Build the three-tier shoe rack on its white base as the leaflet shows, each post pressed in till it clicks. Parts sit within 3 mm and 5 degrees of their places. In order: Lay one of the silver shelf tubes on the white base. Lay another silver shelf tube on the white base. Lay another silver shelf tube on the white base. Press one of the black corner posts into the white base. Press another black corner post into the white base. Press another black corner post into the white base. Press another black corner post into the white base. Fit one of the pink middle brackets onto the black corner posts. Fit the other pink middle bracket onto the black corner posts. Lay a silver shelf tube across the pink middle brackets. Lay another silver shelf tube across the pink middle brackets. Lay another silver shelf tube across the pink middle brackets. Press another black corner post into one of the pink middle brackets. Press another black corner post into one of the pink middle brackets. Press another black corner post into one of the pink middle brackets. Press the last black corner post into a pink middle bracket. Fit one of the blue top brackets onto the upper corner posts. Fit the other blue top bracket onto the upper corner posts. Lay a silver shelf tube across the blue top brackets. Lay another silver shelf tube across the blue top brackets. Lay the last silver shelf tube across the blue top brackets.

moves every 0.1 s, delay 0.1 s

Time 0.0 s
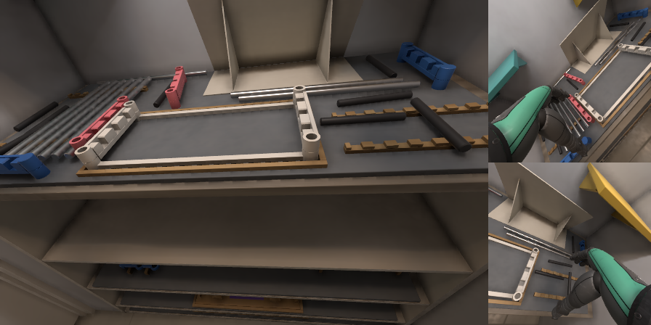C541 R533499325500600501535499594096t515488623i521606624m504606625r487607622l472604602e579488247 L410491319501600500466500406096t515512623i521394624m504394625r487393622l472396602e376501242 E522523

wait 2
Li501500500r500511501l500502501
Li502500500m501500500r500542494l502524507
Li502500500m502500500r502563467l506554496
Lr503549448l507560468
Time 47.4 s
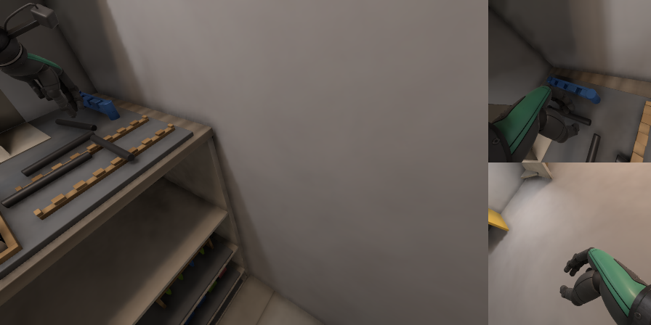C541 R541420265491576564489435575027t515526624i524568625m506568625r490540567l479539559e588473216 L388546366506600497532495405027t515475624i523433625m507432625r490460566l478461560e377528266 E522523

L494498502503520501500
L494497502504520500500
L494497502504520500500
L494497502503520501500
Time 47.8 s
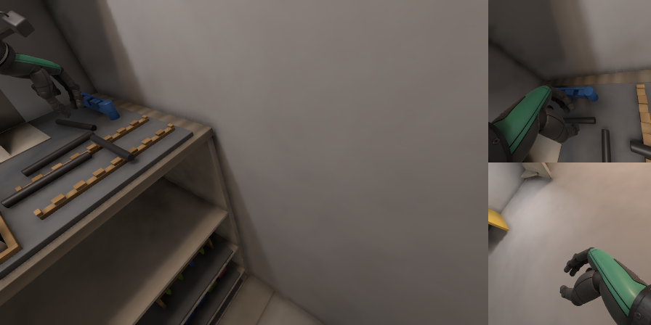C541 R541420265491576564489435575027t515526624i524568625m506568625r490540567l479539559e588473216 L385545367504600500504500400027t515475624i523433625m507432625r490460566l478461560e376528264 E522523

L495498502503521501500
L495498501503521501500
L496504501503518501500
L498511501502514501500
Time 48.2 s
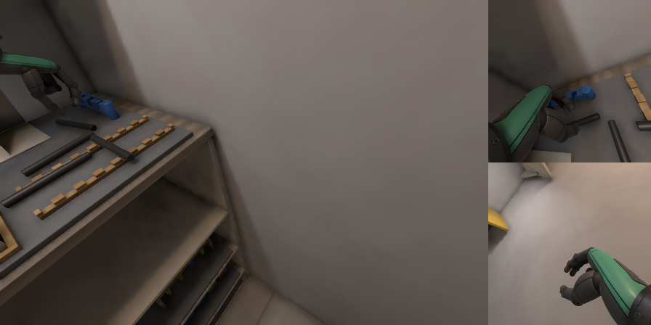C541 R541420265491576564489435575027t515526624i524568625m506568625r490540567l479539559e588473216 L383544367503600503475504403027t515475624i523433625m507432625r490460566l478461560e377528265 E522523

L499512501501509500500
L499506500
hold
hold
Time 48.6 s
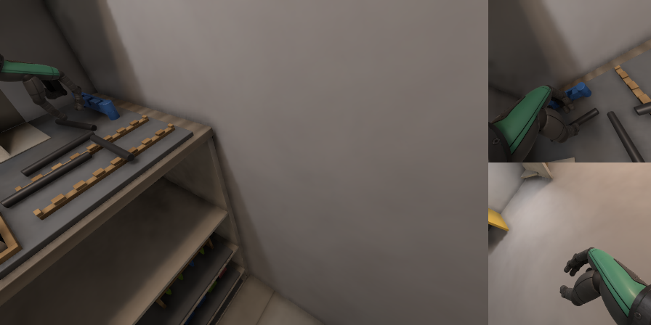C541 R541420265491576564489435576027t515526624i524568625m506568625r490540567l479539559e588473216 L382548368503600505462506408027t515475624i523433625m507432625r490460566l478461560e377528265 E522523

hold
L501506500
L501513500501500501500
L501518500
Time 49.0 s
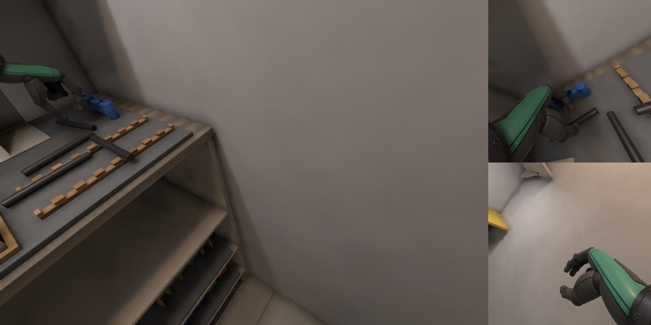C541 R541420265491576564489435575027t515526624i524568625m506568625r490540567l479539559e588473216 L382549368503600505462506408027t515475624i523433625m507432625r490460566l478461560e377528265 E522523

L500517499
L500515500
L501513500
L500508500
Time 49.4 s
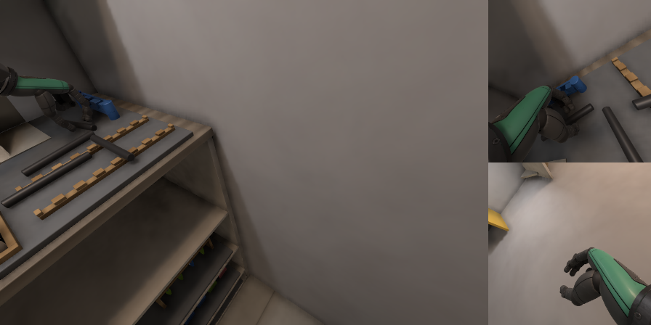C541 R541420265491576564489435575027t515526624i524568625m506568625r490540567l479539559e588473216 L383555368502600506462506408027t515475624i523433625m507432625r490460566l478461560e375528263 E522523

hold
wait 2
L500504500t500498500i500501500m499503500
Lt500496500i500503500m499505500
Lm500505500
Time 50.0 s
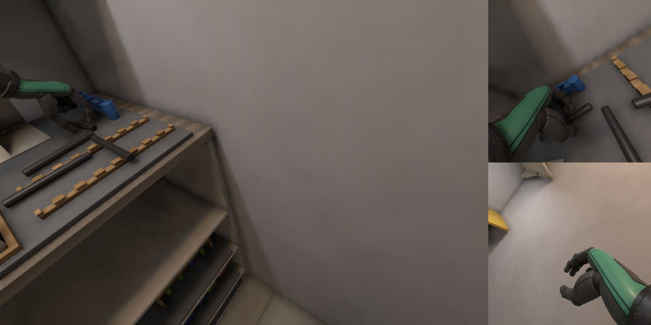C541 R541420265491576564489435575027t515526624i524568625m506568625r490540567l479539559e588473216 L382557368502600506462506408027t515474624i523433625m507432625r490460566l478461560e375528262 E522523

Lt500496500i500503500
Lt501497499i501500500
L500505502t501492499i500502500m500503499r500500499l501500499
Lt501487497i499504499m499505498r500500497l501500497
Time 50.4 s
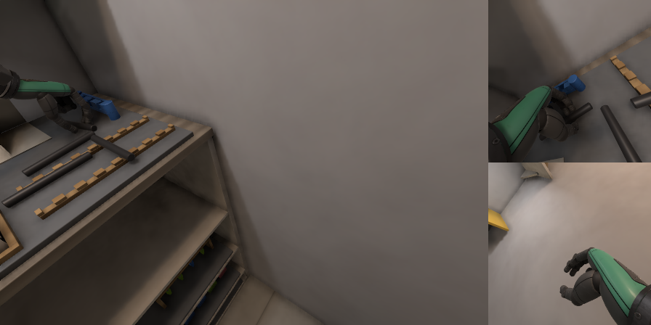C541 R541420265491576564489435575027t515526624i524568625m506568625r490540567l479539559e588473216 L382557368502600506462506408020t515472624i523436625m507437625r490460566l478461560e375528262 E522523

L500504501t501487497i499505499m499505498
L500503501t502486495i499506498m500507497r500500497l501500497
L500502501t501488496r500500497
Lt501488496i500506498m500507497l500500498
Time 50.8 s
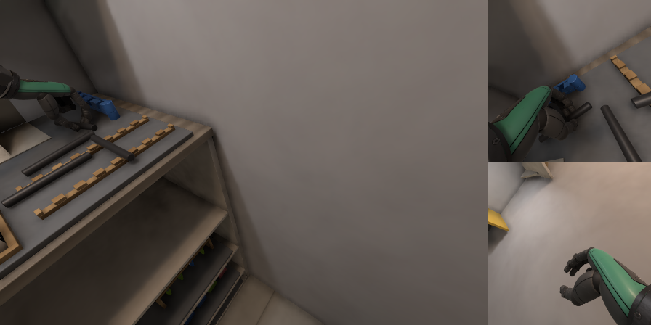C541 R541420265491576564489435575027t515526624i524568625m506568625r490540567l479539559e588473216 L382557368502600506462506408012t515465623i523439625m506439624r490460563l479461556e375528262 E522523

Lr500500497l500500498
Lm499507497l500500498
Lr500499497l500499498
hold
hold
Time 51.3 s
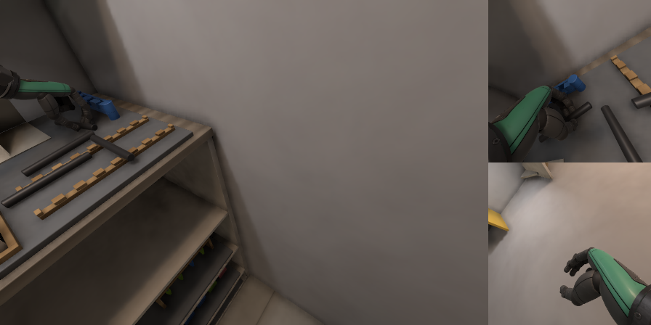C541 R541420265491576564489435575027t515526624i524568625m506568625r490540567l479539559e588473216 L382557368502600506462506408011t515465623i524439624m506440624r490459558l479460553e375528262 E522523

Lr499499499l500499499
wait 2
L500485500499500499500r500499499l500499499
L502470498499500498500
L510463484499500495500
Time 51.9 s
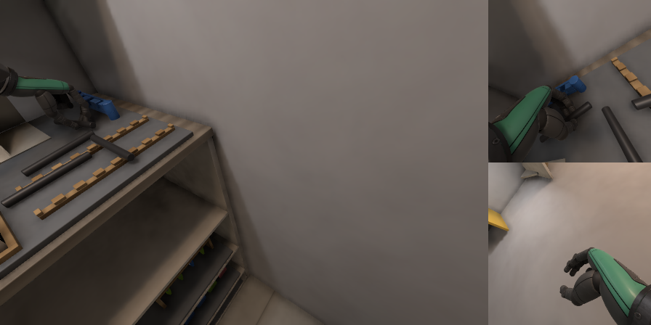C541 R541420265491576564489435576027t515526624i524568625m506568625r490540567l479539559e588473216 L383553368503600505462506408011t515465623i524439624m506440624r490458556l478458551e376528263 E522523

L520468468498500493500e491496478
L527475456498499492500e487496465
L530482452497499491500
L531485451497500490500
